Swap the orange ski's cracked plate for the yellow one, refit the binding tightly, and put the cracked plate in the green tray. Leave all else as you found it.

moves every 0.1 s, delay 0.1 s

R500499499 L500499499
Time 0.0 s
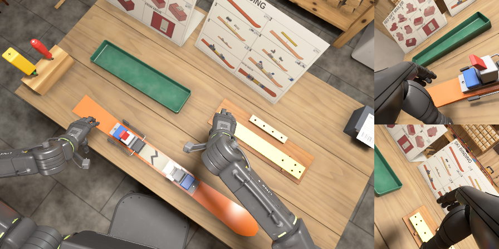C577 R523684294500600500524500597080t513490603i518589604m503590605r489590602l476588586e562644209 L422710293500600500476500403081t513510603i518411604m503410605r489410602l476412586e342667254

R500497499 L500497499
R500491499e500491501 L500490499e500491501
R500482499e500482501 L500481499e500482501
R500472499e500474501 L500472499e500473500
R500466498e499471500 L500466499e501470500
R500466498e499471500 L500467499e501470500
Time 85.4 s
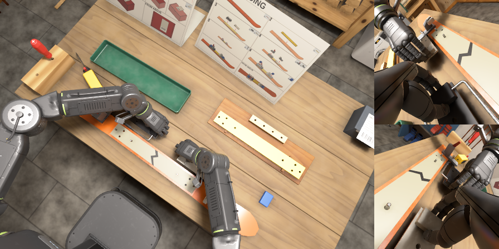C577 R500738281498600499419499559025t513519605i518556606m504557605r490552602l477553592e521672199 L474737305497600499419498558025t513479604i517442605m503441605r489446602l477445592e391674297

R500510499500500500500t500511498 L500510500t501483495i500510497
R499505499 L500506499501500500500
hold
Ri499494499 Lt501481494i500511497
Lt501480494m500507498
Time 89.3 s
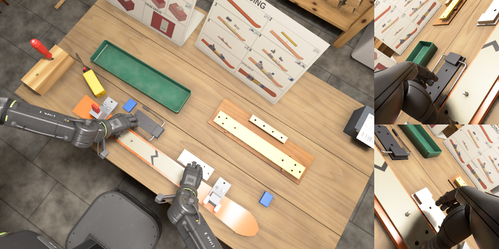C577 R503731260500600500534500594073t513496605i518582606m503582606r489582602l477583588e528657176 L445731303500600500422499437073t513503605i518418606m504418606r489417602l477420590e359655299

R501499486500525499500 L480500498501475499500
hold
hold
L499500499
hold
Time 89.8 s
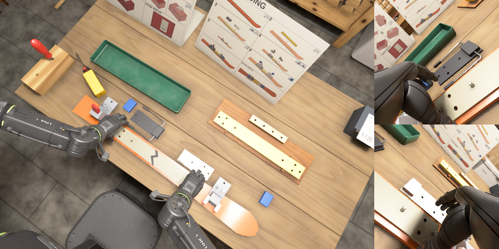C577 R504731256501600500558499581073t513496605i518582606m503582606r489582602l477583588e528659176 L439731302501600501442501419073t513503605i518418606m503418606r489417602l477420590e356658299

hold
hold
R500514499500500501500t500502500i500498500m500498500r500498500l500498501 L499513499499500501500t500498500i500501500m500502500r500503500l500503501e508504501
R501526499t500504500i500496500m500496500r500496500l500496502 L499525499t500496500i500504500m500504500r500505500
R501529499t500504500e500512507 L499527499t500496500
R501521499t500504500i500496500m500496500r500496500l500496502e499507507 L500519499t500496500i500503500m500504500r500505500
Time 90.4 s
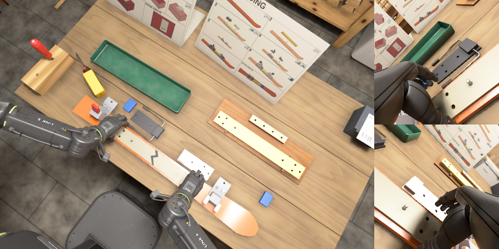C577 R504735256500600500558500581067t513499605i518579606m503579606r489580602l477580590e528663178 L439736302500600500442500419068t513501605i518421606m504420606r489421602l478425592e358660299

R500510499500500500500t500504500i500496500m500496500r500496500l500497501e500503503 L499510499t500496500i500503500m500504500
Rt500502500i499500500m500500499 L499504498i500503500
Rt500507500i500497500m500498499r500496500l500497501 Lt500501500i499500500m500500499
Lt500493500i500502500m500501499r500503500l499499500
Rt500507500i500496500m500497500r500497500l500497501
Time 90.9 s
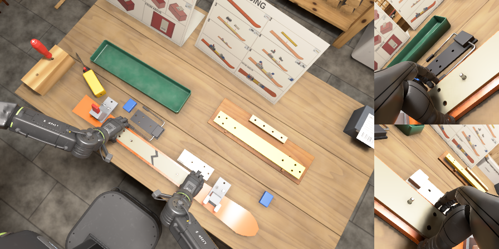C577 R504739256500600500558500581061t513503605i517577606m503577605r489575602l477576591e528663178 L439739302500600500442500419061t513497605i518423606m504423606r489424602l478426592e359662300

Rt500507500i500495500m500496500r500502500l501500500 Li500503500m500502500l499500500
Rt500508500i500494500m500496500r500497500l500497500 Lt500494500i500504500m500503500r500503500l500502500
Rt501509499i500493500m500495500r500496500l500496500 Lt500493500i500505500m500504500r500503500l500503500
Rt501510499i500493500m500494500r500494500l500495500 Lt500492499i500506500m500505500r500503500l500503500
Rt501511499i500494500r500498500 Lt500491499i500506500m500505500r500503500
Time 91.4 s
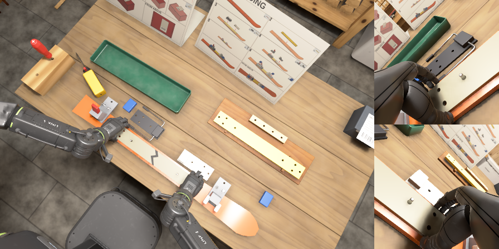C577 R504739256500600500558500581052t512509605i518572605m503575605r489572602l477571592e528663178 L439739302500600500442500419054t513491605i518426606m504425605r489428602l477428592e359662300

Rt501513499i500493500 Lt501489499i500505500m500505500r500502500
Rt501514499m500493500r500498499 Lt501488499i500505500
Rt501516499i500492500 Lt501487499i500506500m500506500
R500500499 L499500500t501485499r500502500
R500499499t501518498i500491500r500497500 L499498500t501484498i500507500
R500497499t501519497i500490499m500492499 L499497500t501483498i500508500m500507500
R499493499t501521497i500489499 L500493500t501482498r500503500
R499488499 L500488499t501480497i499509499
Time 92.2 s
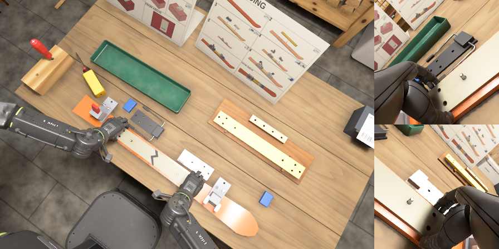C577 R504739256500600500558500581052t513509605i518572605m503574605r489570602l477569592e528663178 L439739302500600500442499419050t513490605i518429606m504426606r489430602l477430592e358661300

R499482499 L499483499t501479496i499512499m500510499l500503500
R499481498t501521496i499487499m500492500r500496500l500497500 L499481498t501478496i499512499l500504500
R499484499 L499483499i500512499r501504500
R500490499 L500489499
hold
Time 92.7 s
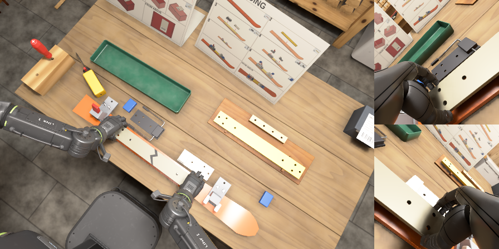C577 R504733255500600500558500582047t513511605i517570605m503570606r489570602l477566592e529660176 L439732302500600500441500419047t513489605i518430606m504429605r489430602l477434592e357658299

hold
hold
hold
R512498518t501522496i500488499m501494499 L512499518
R525498535e495497522 L526499535e524497502
R540499547e493497527 L540499547e537498503
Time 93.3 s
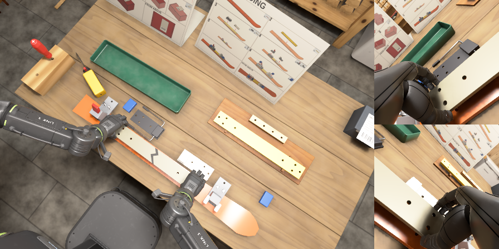C577 R506732258500600500558500582047t513510605i517570605m503570606r489570602l477566592e528660177 L441732304500600500442499419047t513489605i518430606m504429605r490430602l477434592e357658299

R548499546e493498524 L549499546e547499502
R557499530e497501510 L557498529e554503500
R562497511e502502495 L563497510e561505496
R566497491502500499500e506503481 L566497490502499499500e563507492
R567497480e507502475 L567497478e565506487
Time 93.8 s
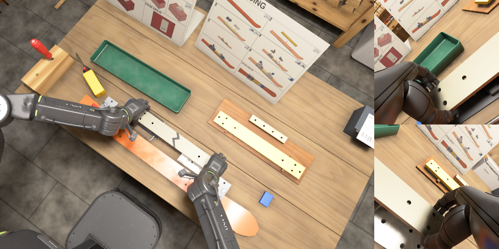C577 R527732271499600499558501582047t513511605i518570606m504570606r489570602l477566592e527659183 L462732318499600499442498419047t513489605i518430606m504429605r490430602l477434592e375658299

R567498474502500498500 L566499472502500498500e564510484
R566499472 L566499471e563509479
R564500472 L565500471501500498500
R561503473501501499500 L561503472
R547514479 L547514477
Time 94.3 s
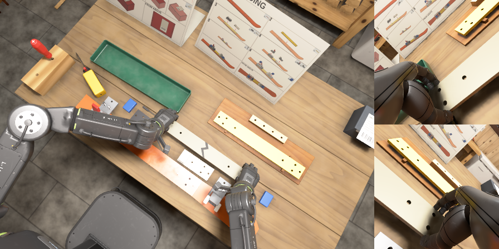C577 R554732261500600501557499582047t513511605i518570606m504570606r489570602l477566592e529660172 L488732307500600501442500419047t513489605i518430606m504429605r490430602l477434592e400661293

R531524486 L531525484
R515526493 L515528491501500498500
R505521497500500499500 L505523496
R500513499 L500514499
R498507499 L499508499
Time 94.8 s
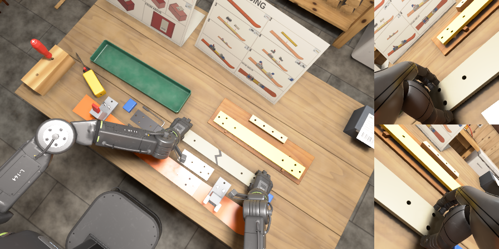C577 R565741256501600501558498582047t512511605i518570606m504570606r489570602l477566592e530666171 L499741302501600501442501419047t513489605i518430606m504429605r490430602l477434592e413669286

R498503499
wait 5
L498500499t502478496r499503499
hold
hold
hold
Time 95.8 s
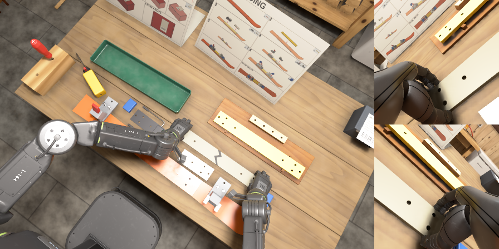C577 R565742256501600501558498582047t512510605i518570606m504570606r489570602l477566592e530667171 L499743302501600501442502419047t513489605i518429606m504429606r489430602l477434592e413671285

Rt501511499i500494500m500497500r500498500 Lt501489499i500506500m500504500r500502500
Rt501500500i500499500m500499500r500499500 L498500500t500501500i500501500m500501500r500500501
R499498500t500499500i500501500m500501500r500501500l500501500 L498498500i500499500m500499500r500499500l500499500
R499494500t500499500i500502500m500502500r500502500l500502500e500503498 L498495500t500502500i500498500m500498500r500498500l500498500e502495499
R499485500t500499500i500502500m500503500r500503500l500503500 L498486499t500501500i500498500m500497500r500497500l500497500
R498475499t500498500i500503500m500503500r500504500l500504500 L499476499t500502500i500497500m500497500r500497500l500496500
R498462499t500491500i500508500m500508500r500508500l500511498 L499462499t500509500i500492500m500492500r500492500l500492499
R498452500t500488500i500510500m500510500r500510500l500513497 L499451500t500512500i500490500m500491500r501490500l500490498
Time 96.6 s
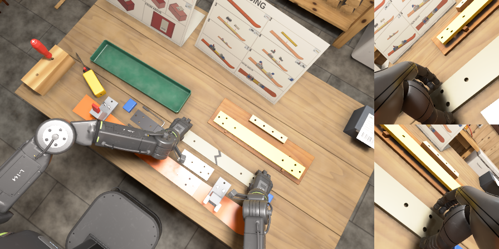C577 R565739256501600501558498581053t513508605i518573606m503573606r489573602l477569592e530667170 L499739302502600501442502419053t513492605i518427606m504426606r489427602l477430592e413668286

R499445500t500491500i500507500m500507500r500507500 L500444501i500493500m500494500r501493500l500492498
R502444500l500505498 L503443501500500501500l500494497e499471497
R513452503499500501500 L515452503499501501500i500501500
R523462505 L525464506l500497499
R521477505498500501500 L524479506498501501500
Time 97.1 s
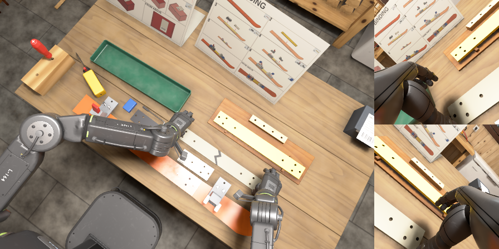C577 R566719256501600502558498581073t513497605i518582606m503582606r489582602l477581589e530660166 L501719303501600501442502419073t513504605i518418606m504418606r489418602l477420590e412658286

hold
L504496501500500500500
hold
hold
hold
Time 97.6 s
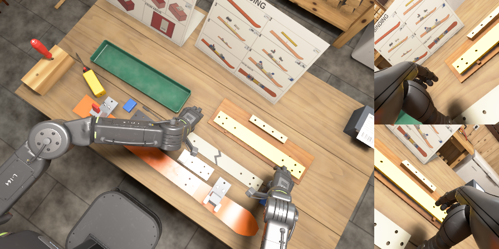C577 R571714258500600500558500582073t512497605i518582606m503582606r489582602l477581589e529659170 L507714304500600500441500419073t513504605i518418606m504418606r490418602l476417589e417658282

B503498500
B512491500
B525482500
B536474500
B542469500
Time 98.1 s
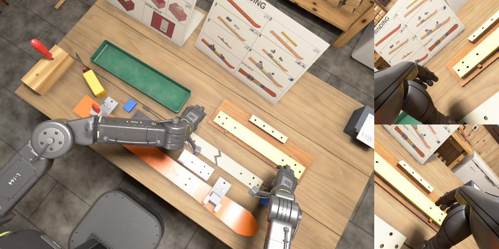C577 R576713259501600500558500582073t513497605i518582606m503582606r489582602l477581589e535659172 L511713306501600500441501419073t513504605i518418606m504418606r490418602l476417589e423658283

B544467500
B541470500
B533476500
B521485500
R495496499
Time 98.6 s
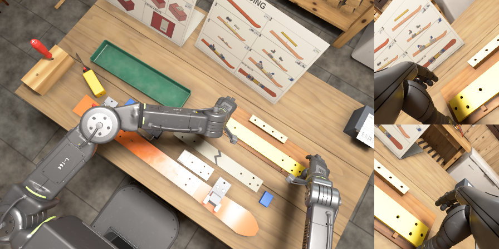C577 R603714268500600500558500581073t513497605i518582606m503582606r489582602l477581589e561659180 L539714315500600500441500419073t513504605i518418606m504418606r490418602l476417589e449657292

hold
hold
hold
hold
hold
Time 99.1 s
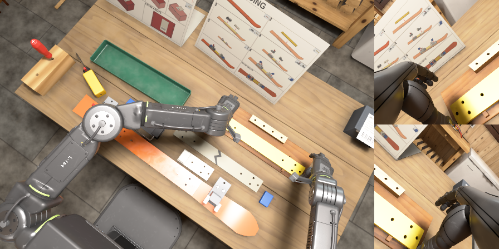C577 R603713268500600500558500582073t513497605i518582606m503582606r489582602l477581589e561659180 L538713315501600500441501419073t513504605i518418606m504418606r490418602l476417589e449658292

hold
hold
hold
hold
hold
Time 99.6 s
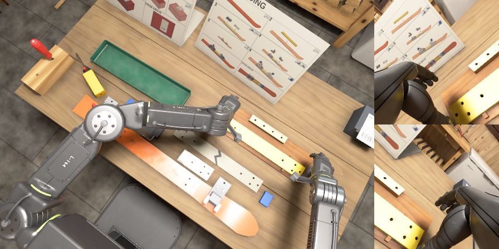C577 R603714268500600500558500582073t513497605i518582606m503582606r489582602l477581589e561659180 L539714315500600500441500419073t513504605i518418606m504418606r490418602l476417589e449658292

R499514500t500502500i500498500m500497500r500497500l500497501 L498515500t500497500i500502500m500503500r500504500l500502501
R498529500t500504500i500497500m500496500r500496500 L498530500t500496500i500504500m500504500r500505500l500503501
R499543500i500497500r500496500 L498543500t500496500r500505500
R499548500t500503500i500497500m500496500r500497500 L498546500t499496500i500503500m500503500l500502501
R499549500t500503500i500497500 L498547500t500497500i499500500m500500499l500502501
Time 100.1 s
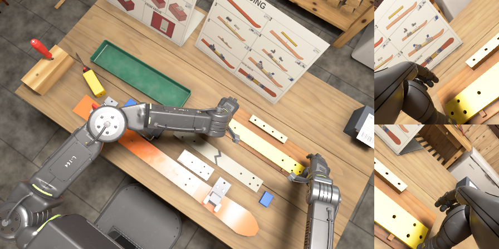C577 R604721269500600500558500582066t513500605i518579606m503579606r489579602l478575591e562662181 L539721315500600500441500419066t513500605i518422606m504422606r490422602l477420590e450662292

R499546499t500503500i500499500m500499499e500518512 L497545500t500490500i500504500m500502499e504538497
R498534499t500500499m500499500 L498535500t500499500i500499500m500500499e503534496
R498521499t500503500i500499500m500499500 L498523500t500492500i500504500m500503500e502527497
R498510499t500511500i500494500m500496500 L498511500t500504500i500499500m500501501
Rt500501500i500501500m500500499
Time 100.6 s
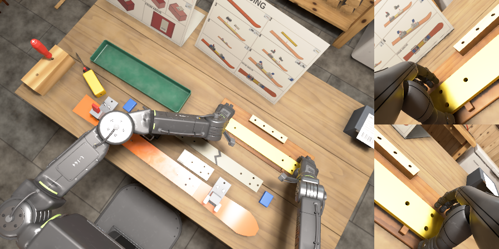C577 R604738269500600500558500582060t513504605i518577606m503576606r489577602l478575592e561669185 L539738315500600500441500419056t513493605i518425606m504424605r490423602l477422591e451675291

Rt500497500i500501500m500501500 L498500500500499500500m500499500
hold
hold
hold
hold
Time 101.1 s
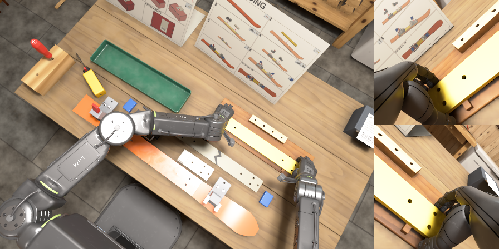C577 R604739269500600500558500582060t513503605i518576606m503576605r489577602l478576591e561669185 L539739315500600500442500419061t513497605i518424606m504424605r490423602l477422591e451676291

hold
R498498500
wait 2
R498498500t500504500i500497500m500495500r500495500l499495500 Lt500496500i500503500m500505500r500505500l500508501
Rt500509500i500491500r500490500 Lt500491500i500509500
Ri500491500m500495500r500496500 Li500509500m500505500r500505500l500507501
Rt500503500i500498500m500495500r500495500l500498500 Lt500497500i500503500m500505500r500505500
Rt500499500i500502500m500499500r501500500l500498500 Lt500503500i500498500m500505500r500505500
Rt500509499i500497499m500498499r500499500 Lt500493500i500503500m500501500l500501500
